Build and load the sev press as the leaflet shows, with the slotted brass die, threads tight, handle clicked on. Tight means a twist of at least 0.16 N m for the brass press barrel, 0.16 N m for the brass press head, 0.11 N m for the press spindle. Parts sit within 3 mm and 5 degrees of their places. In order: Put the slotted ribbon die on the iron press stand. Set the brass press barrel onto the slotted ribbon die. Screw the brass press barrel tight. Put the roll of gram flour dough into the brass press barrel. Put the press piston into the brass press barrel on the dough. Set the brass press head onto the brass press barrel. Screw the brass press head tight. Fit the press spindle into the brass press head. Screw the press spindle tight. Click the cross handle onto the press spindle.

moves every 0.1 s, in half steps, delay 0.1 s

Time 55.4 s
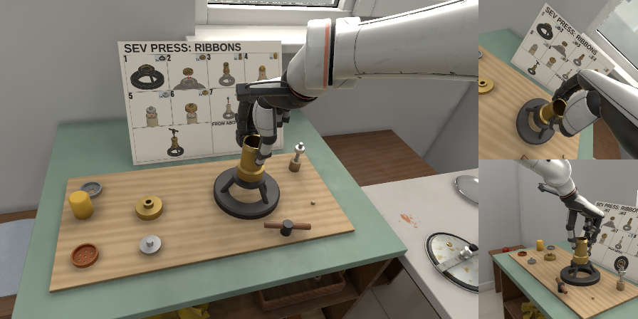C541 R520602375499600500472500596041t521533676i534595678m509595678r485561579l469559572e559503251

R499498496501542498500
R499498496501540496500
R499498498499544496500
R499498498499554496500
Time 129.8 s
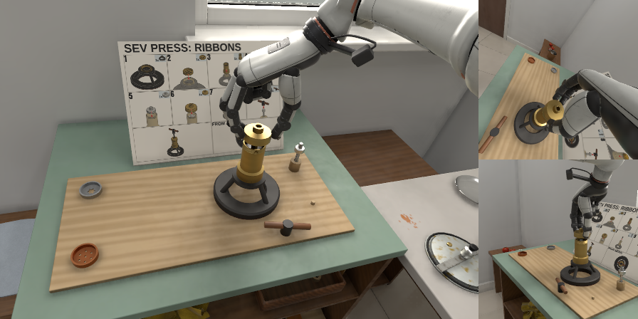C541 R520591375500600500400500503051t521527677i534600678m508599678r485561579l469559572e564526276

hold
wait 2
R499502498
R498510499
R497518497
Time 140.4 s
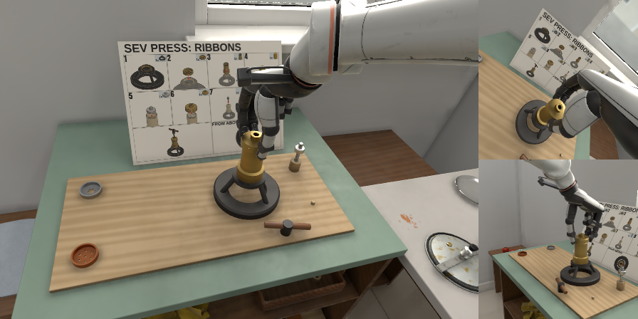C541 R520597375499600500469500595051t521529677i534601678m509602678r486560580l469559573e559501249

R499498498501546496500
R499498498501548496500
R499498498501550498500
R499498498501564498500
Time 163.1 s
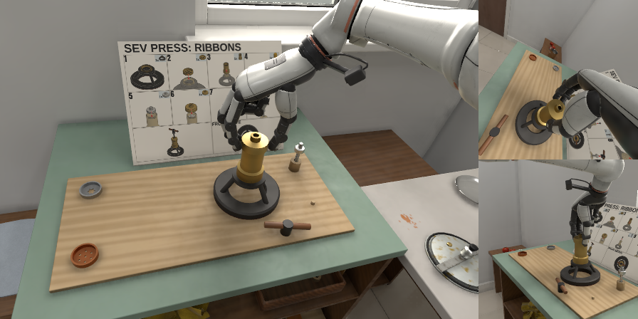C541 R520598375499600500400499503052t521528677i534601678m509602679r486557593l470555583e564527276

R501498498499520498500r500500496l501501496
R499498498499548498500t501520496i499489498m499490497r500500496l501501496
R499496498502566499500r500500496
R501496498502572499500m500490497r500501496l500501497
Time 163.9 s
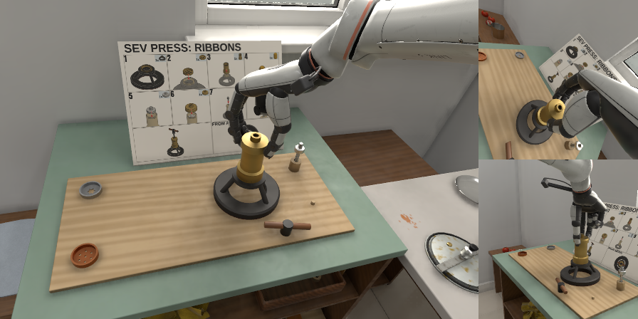C541 R520598375499600499430500571050t521529676i534600678m509601678r486558583l470557575e563507259

R501498498503550497500
R501498498501548498500r500502498l500501499
R501498498501544498500
R501498498501542496500
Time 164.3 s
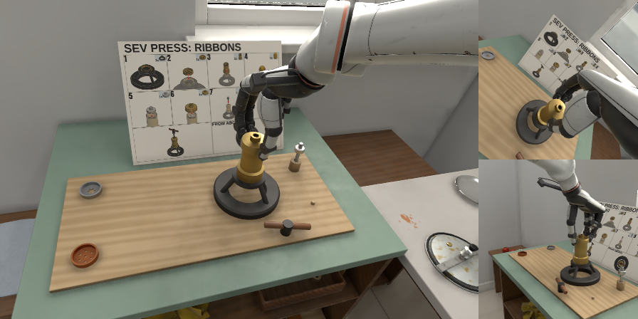C541 R520598375499600499461500592050t521529676i534601678m509601678r486560580l469559573e561502251

R501498498501544496500
R501498498501544498500
R501498498499546498500
R501498498499548496500
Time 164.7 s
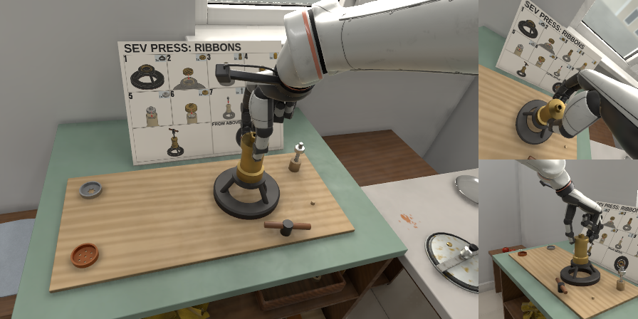C541 R520598375499600500489500599050t521529676i534601678m509601678r486560580l469559572e558501248

R501496498501548496500
R501496498501558496500
R501496498499574496500
R501496498499584496500
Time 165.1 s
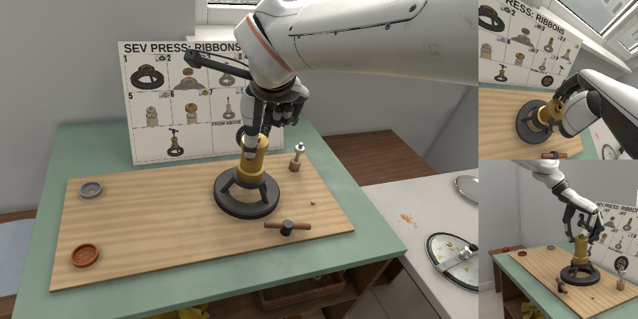C541 R520598375499600500534500594050t522529676i534601678m509601678r486560580l469559572e553503249

R501496498499584496500
R499496498499580498500
R499496498499574498500
R501496498497568497500
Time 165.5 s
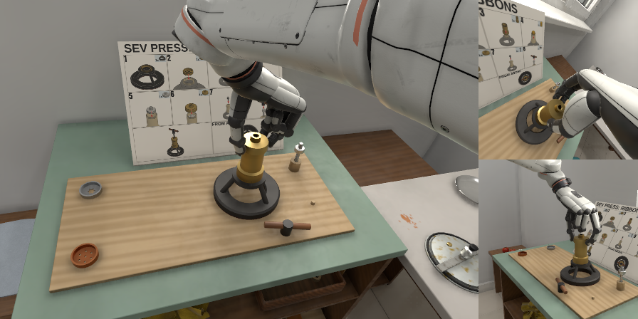C541 R520598375499600501582500557050t521529676i534601678m509601678r486560579l469559572e543513259

R499496498498556499500
R499496498498528499500
hold
hold
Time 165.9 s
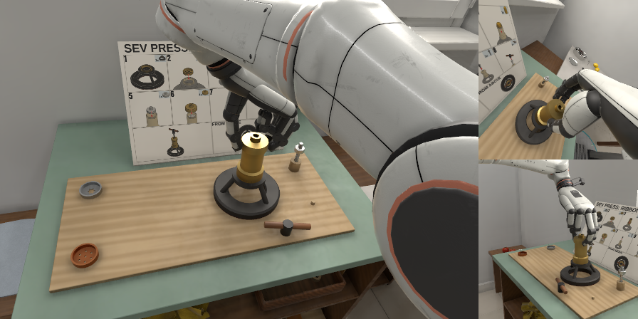C541 R520598375500600501596500528050t521529676i534601678m509601678r486560579l469559572e537526268

hold
Rt501511499i499494499m500494499
Rt500501500i500499500m500499500
Rt500499500i500501500m500501500
Rt500499500i500501500m500501500
Rt500498500i500502500m500502500
Rt500497500i500502500m500502500
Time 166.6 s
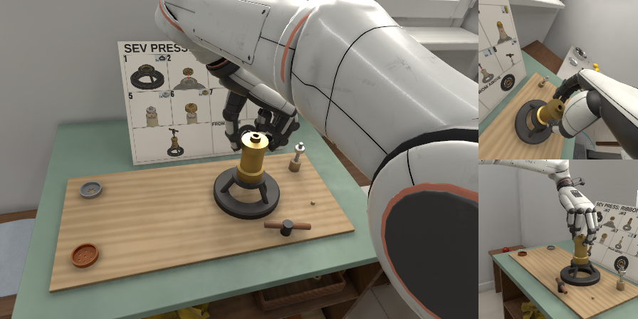C541 R520598375500600500596500528055t521527677i534603678m509604679r486560579l469559572e537527269

R501498498t500493500i499509500m500509499r500498503l500499502
Rt500495500m500508499r500497509l501497507
Rr500500507l501498505
Ri500501500m500501500r500499504l502497505
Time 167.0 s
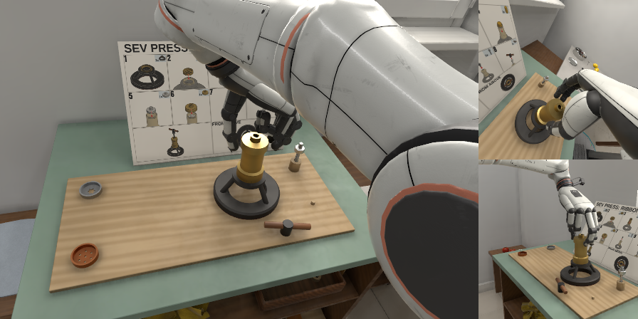C541 R520598375500600500596500528067t521522677i534611679m509611678r486558583l469558575e537527269

R502498499500486500500r500500503l501498504
R502498499501460502500l501498504
R503498497501440502500r500500503
R503496495501428502500r500500503l500500502
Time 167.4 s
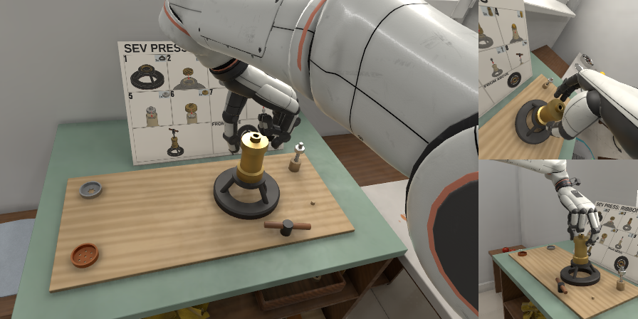C541 R520598375500600499588500547069t521521677i534612679m509612678r486558589l470554582e539522266

R501496498501422502500r500500503l500501502
R501496498502418501500r500500503
R501498498503414503500l500501502
R501496498501418504500
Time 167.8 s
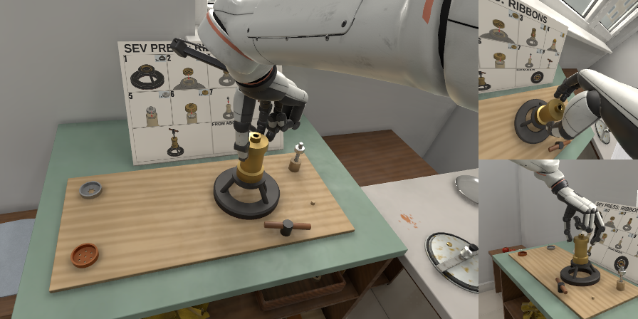C541 R520598375501600499546500589069t521521677i534612679m509612678r486558593l470555584e548507254

R504496499501434504500
R502496499501448504500
R501498498501452504500
R501496498501454504500
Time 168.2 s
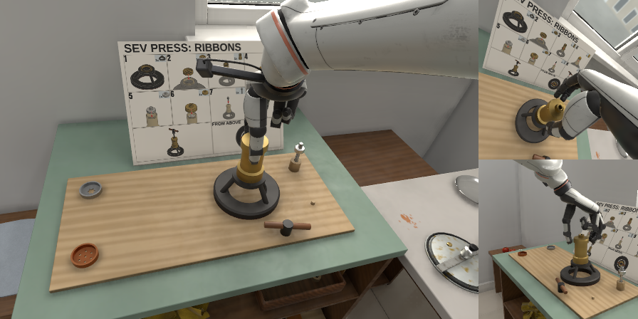C541 R520598375502600499500501600069t521521677i534612679m509612678r486558594l470556585e555502249

R504498499501456504500
R504498501501458504500
R502498499499458504500
R502496499499458504500
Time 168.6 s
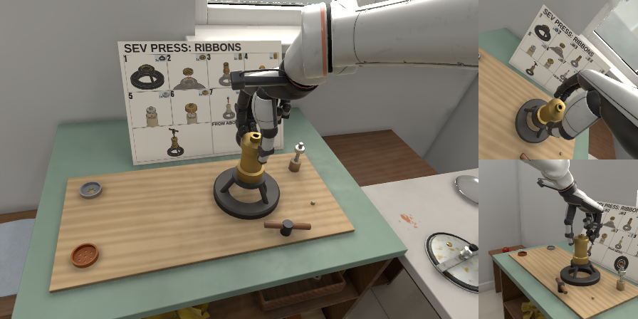C541 R520598375502600500467501594069t521521677i534612679m509612678r486558594l470556585e559502250

R502498499499454504500
R502498499501452504500
R501498498501450504500
R499496498499446502500
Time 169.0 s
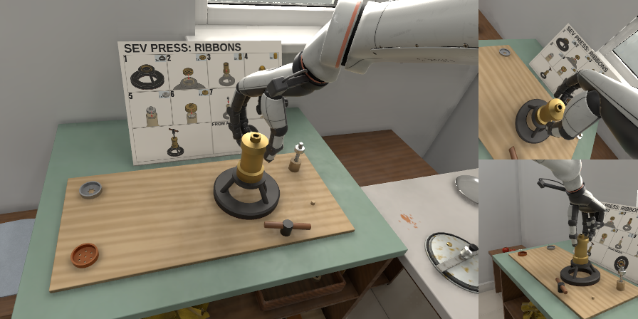C541 R520598375501600501437500577069t521521677i534612679m509612678r486558594l470556585e562504254

R502498499499438502500
R502500499499430502500
R502500499497428503500
R499500498497430503500
